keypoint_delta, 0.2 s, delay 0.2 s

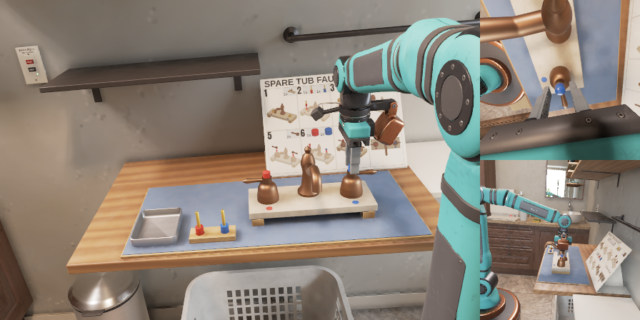R 234 474 899, 0 100 0, 0 0 100, 36. Camera 1364, -4 44 90, 100 9 0

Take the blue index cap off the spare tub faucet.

R499498500502500536502500464
